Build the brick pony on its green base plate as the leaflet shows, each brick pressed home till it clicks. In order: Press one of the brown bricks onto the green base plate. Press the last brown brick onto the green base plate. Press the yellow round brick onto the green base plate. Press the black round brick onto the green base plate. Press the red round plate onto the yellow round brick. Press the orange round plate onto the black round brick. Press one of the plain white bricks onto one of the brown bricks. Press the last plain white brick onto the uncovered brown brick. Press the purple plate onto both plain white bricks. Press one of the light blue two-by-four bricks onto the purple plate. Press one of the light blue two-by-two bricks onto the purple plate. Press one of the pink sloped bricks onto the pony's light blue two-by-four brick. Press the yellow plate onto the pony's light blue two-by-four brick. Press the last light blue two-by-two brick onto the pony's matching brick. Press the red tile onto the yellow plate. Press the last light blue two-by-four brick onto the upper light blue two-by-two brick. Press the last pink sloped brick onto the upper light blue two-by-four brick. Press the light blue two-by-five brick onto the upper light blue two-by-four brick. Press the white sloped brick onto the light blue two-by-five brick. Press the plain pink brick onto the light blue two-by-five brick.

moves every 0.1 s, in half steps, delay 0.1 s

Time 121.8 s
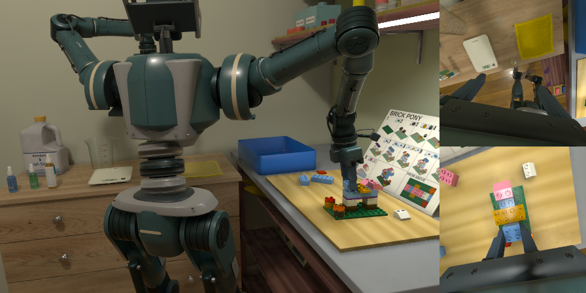C512 R590589499516599501511500401031e569482446 L425514609500600501595500468110e362461567

R500504500
R500504500
hold
hold
R500512500
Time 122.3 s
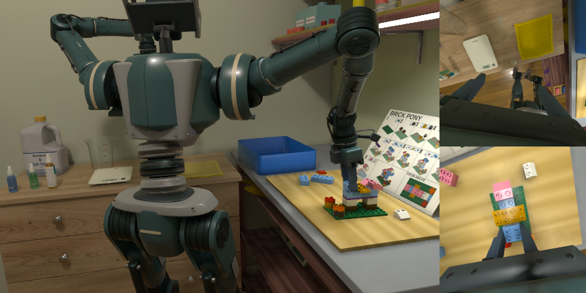C512 R590589499516599501511500401031e570482447 L425514609500600501595500468110e362460567

R500520500
R500520500
R500518500
R500510500
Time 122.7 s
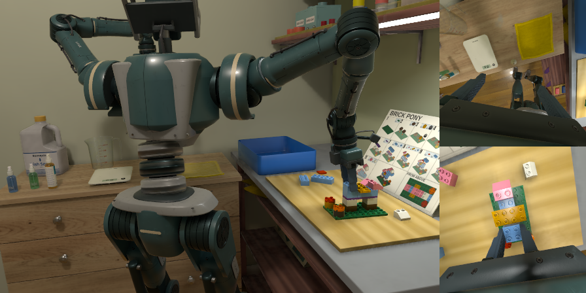C512 R590590499516599501511500401031e570483447 L425514609500600501595500468110e362460567

R500502500e496504493
R500500500
hold
hold
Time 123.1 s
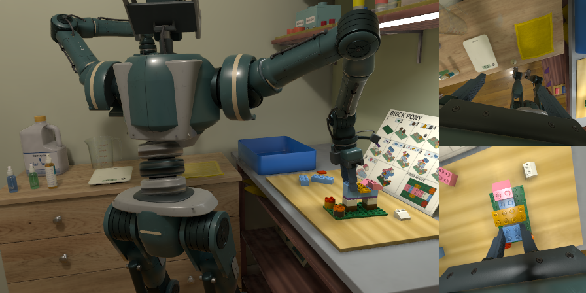C512 R590590499516599501511500401031e570483446 L425514609500600501595500468110e362461567

hold
R500500500500500500510
hold
hold
hold
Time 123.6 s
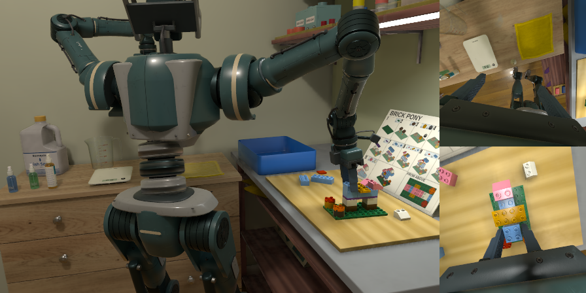C512 R590590499516599501511500401041e570483446 L425514609500600501595500468110e362461567

R500498500
R500484500
R502466504
R502450521501500502500
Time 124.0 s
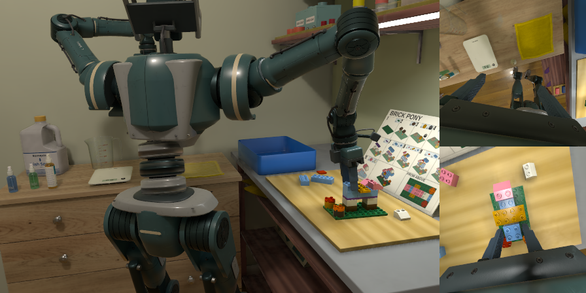C512 R590588499516599501511500401041e569483446 L425514609500600501595500468110e362461567

R502446548
R506464578500500504500
R509488601498498505500
R509508614498498505500
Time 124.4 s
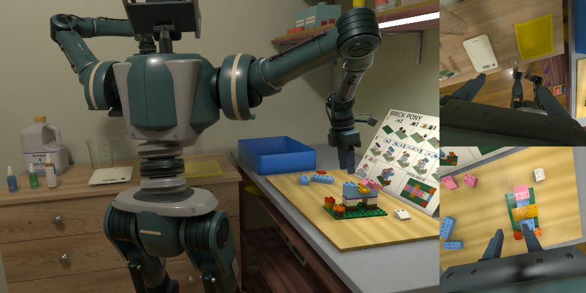C512 R591579511513599502511500401041e570483447 L425514609500600501595500468110e362461567

R507518615500498504500
R507520615500498504500
R509520614500498504500
R508522613500500504500
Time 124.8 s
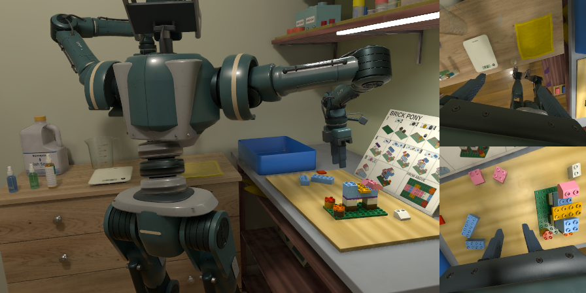C512 R592583538509600501513499401041e587507466 L425514609500600501595500468110e362461567

R506522614500500504500
R507522615500498504500
R507520615502498504500e501580605
R507520615502498504500e493562609
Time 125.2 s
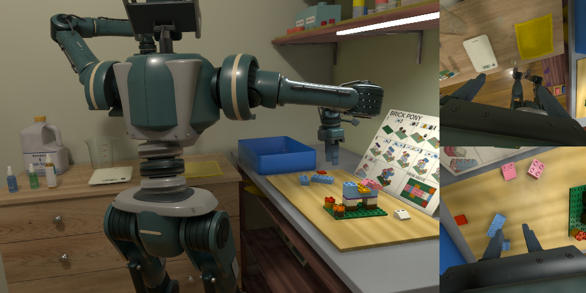C512 R594587559505600500513500401041e590523481 L425514609500600501595500468110e362461567

R507520615499498503500
R506524614499498503500
R507528611501498502500
R507534597502498504500
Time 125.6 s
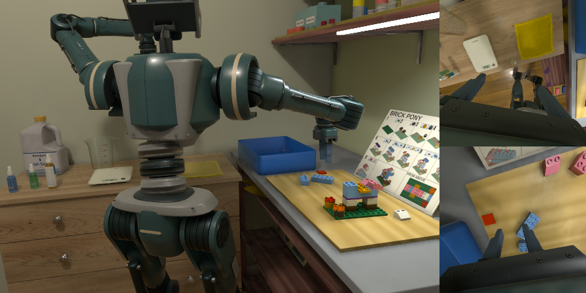C512 R595591583502600500514499401041e586535506 L425514609500600501595500468110e362460567

R507536580
R505538549
R505534522502498499500
R504522504
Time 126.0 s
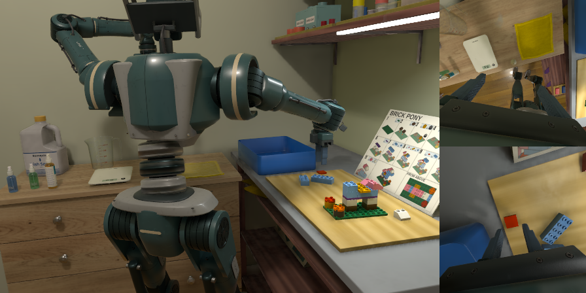C512 R595598597500600500515500401041e579539524 L425514609500600501595500468110e362460567

R503512501
hold
hold
hold
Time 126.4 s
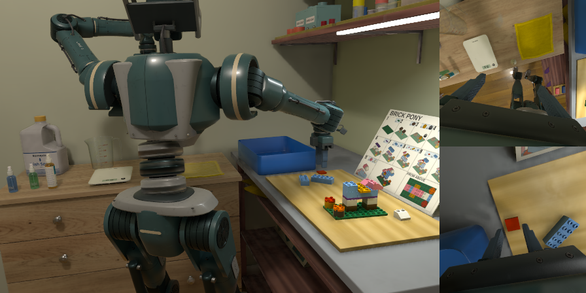C512 R596601598500600500516500401041e578540525 L425514609500600501595500468110e362460567

hold
R500516500500502500500
R501532502
R500536500
R502526499
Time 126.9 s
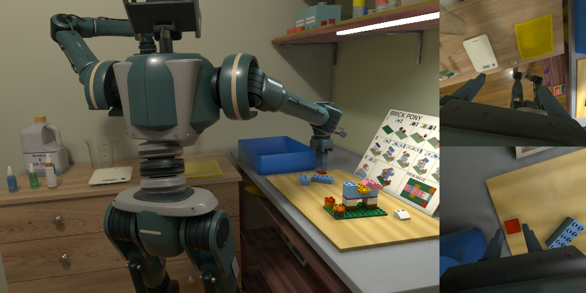C512 R596605598500600500515500401041e577541525 L425514609500600501595500468110e362460567

R502516499
R500508500
hold
R500502500
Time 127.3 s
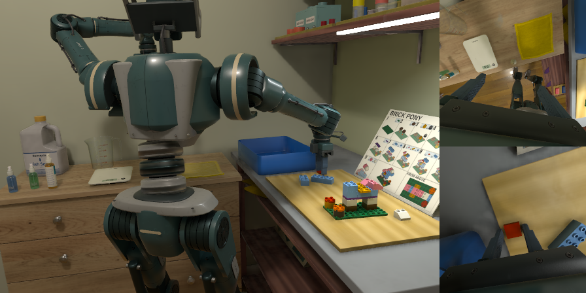C512 R596608598500600500515500401041e576542526 L425514609500600501595500468110e362460567

hold
hold
R500500500500500500460
hold
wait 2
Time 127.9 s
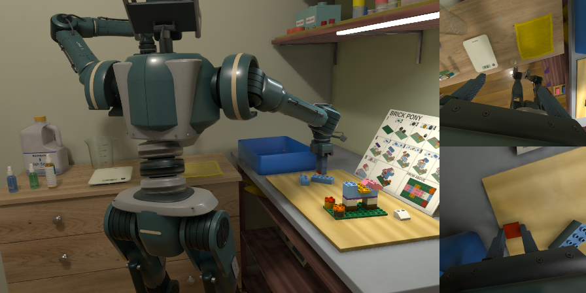C512 R596608598500600500515500401031e576542526 L425514609500600501595500468110e362460567

R500496500
R500482500
R500466496
R500454473
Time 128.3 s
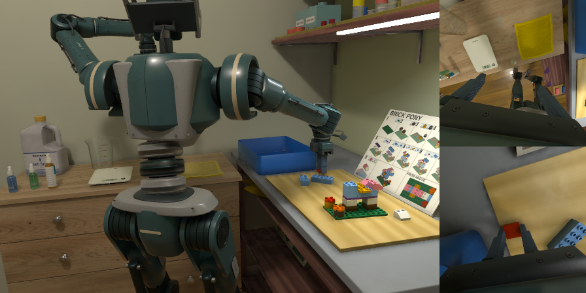C512 R596606598500600500515500401031e576542526 L425514609500600501595500468110e362460567

R501452445
R501458419
R502464402498502501500
R501470392
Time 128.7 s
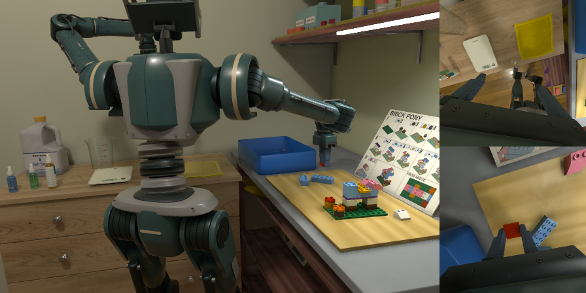C512 R596596585501600501515501401031e583538513 L425514609500600501595500468110e362460567

R500476390499502503500
R499478388
R501480387
R502480389498502501500
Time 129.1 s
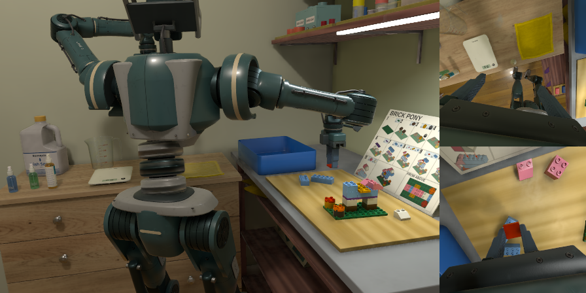C512 R597591562500600500514500401031e589530490 L425514609500600501595500468110e362461567

R502480389
R502478389501502502500
R502478389501502502500
R500478390e464400429
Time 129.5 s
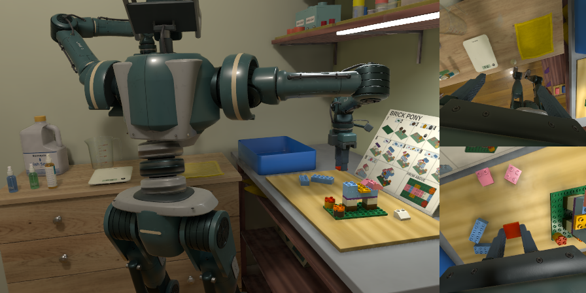C512 R597587539500600501512501401031e588511470 L425514609500600501595500468110e362460567

R500478390
R502480389
R503484391498502501500
R501494401
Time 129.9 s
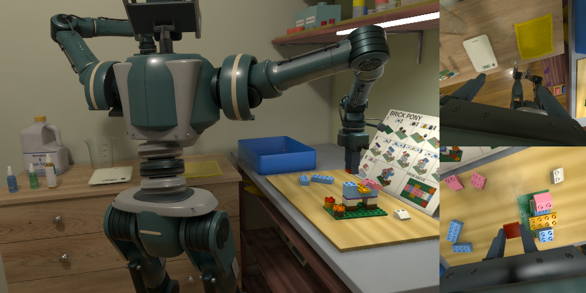C512 R597583515500600500512500401031e579491456 L425514609500600501595500468110e362461567

R500506417
R501518448
R501524475500500500500e499506494
R501520493
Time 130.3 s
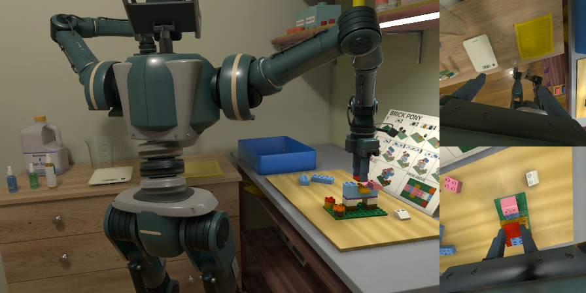C512 R598585501500600500511500401031e571481450 L425514609500600501595500468110e362461567

R502512499
hold
hold
hold
R498506501499500503500
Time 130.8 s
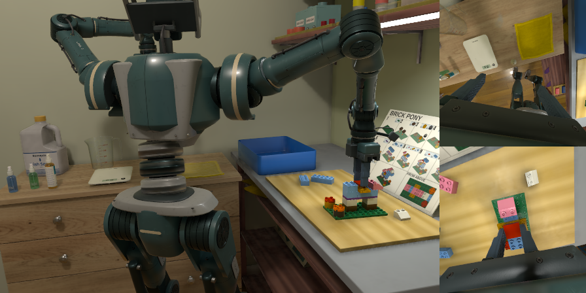C512 R598587500500600500511500401031e572483449 L425514609500600501595500468110e362460567

R497510499499500507500
R499510498
R500506500
R500506500
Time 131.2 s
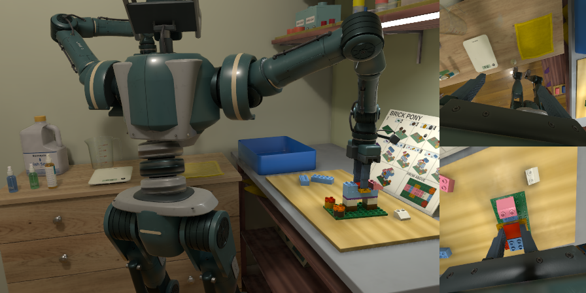C512 R597588500497600500511500401031e573484450 L425514609500600501595500468110e362460567

R500508500
R500510500
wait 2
R502502499
hold
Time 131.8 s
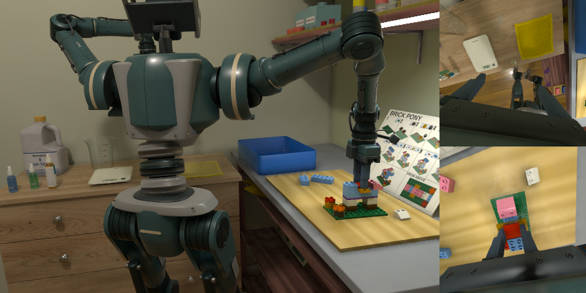C512 R597588500497600500511500401031e573484450 L425514609500600501595500468110e362460567

R503502501500500500500
hold
R500500500
hold
hold
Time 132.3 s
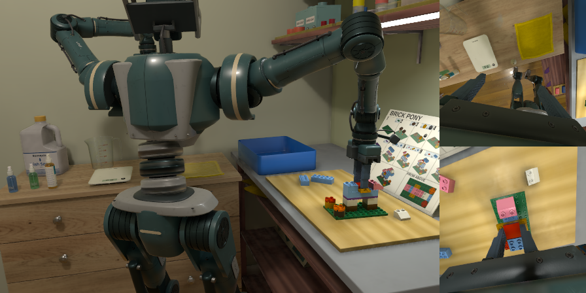C512 R598588500497600500511500401031e573484450 L425514609500600501595500468110e362461567

hold
hold
R500500500500500500510
R500500500500500500505
hold
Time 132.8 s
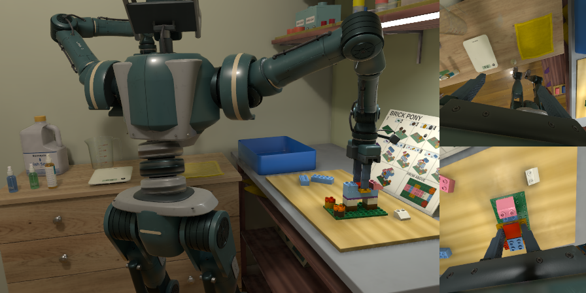C512 R598588500497600500511500401040e573484450 L425514609500600501595500468110e362460567

hold
R500496500
R500488500
R500486500
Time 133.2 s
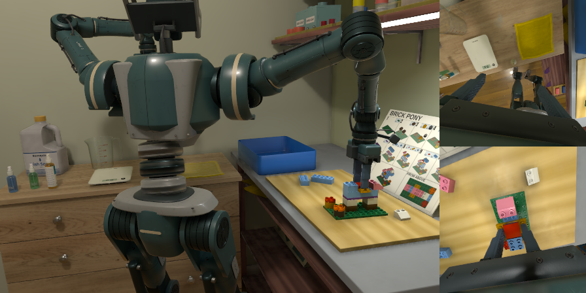C512 R598587500497600500511500401036e573484450 L425514609500600501595500468110e362460567

hold
hold
hold
R498500501498500501482
hold
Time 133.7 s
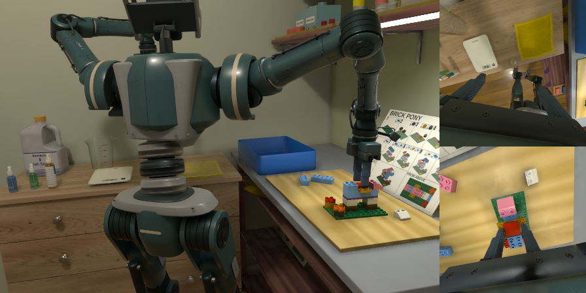C512 R598586500497600500511500401035e572483450 L425514609500600501595500468110e362460567

R500500500500500500500
hold
R500506500
R498512501
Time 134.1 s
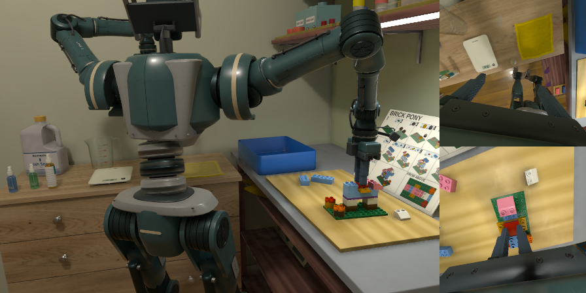C512 R597586500497600500511500401018e572483450 L425514609500600501595500468110e362460567

R498518501
R499520498
R500522500
R500522500
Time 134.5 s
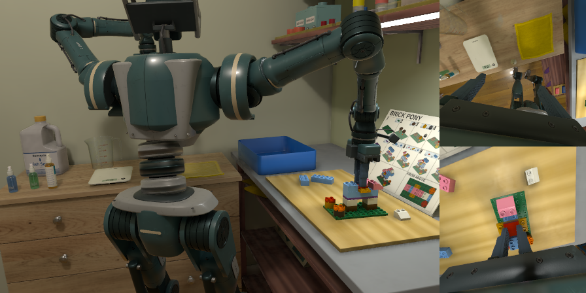C512 R597588500498600500511500401018e573484450 L425514609500600501595500468110e362460567

R500514500
R500500500
R500492500
hold
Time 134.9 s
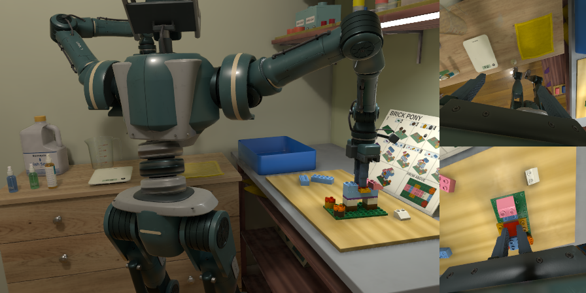C512 R597588500497600500511500401018e573484450 L425514609500600501595500468110e362461567

hold
hold
R500500500
R499492503500498500523
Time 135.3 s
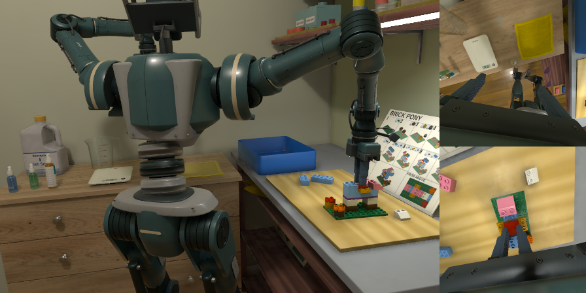C512 R597587500497600500511500401018e573483450 L425514609500600501595500468110e362460567

R497478508500494500500
R490472525500484500500
R481476550500470500500
R473490574500458500500
